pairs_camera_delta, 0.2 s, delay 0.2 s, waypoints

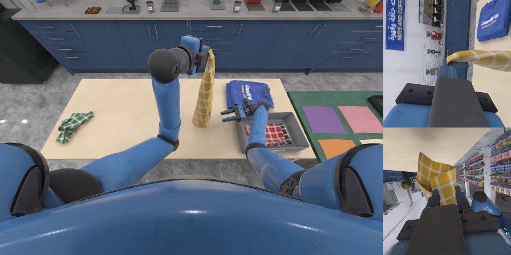R 199 -68 800, -95 21 22, 9 88 -46, 40. L 47 -274 453, 51 -57 65, -12 70 71, 3. Base. Head 0 62. Camera 863, 0 -47 -88

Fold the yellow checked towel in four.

R: position x=-5 y=-2 z=+3 rotation rx=-0.1 ry=-0.4 rz=-0.8 | L: position x=-7 y=+1 z=+0 rotation rx=+0.0 ry=+4.8 rz=+9.1 grip=+1 | base forward=+0 left=+0 turn_left=+0.0
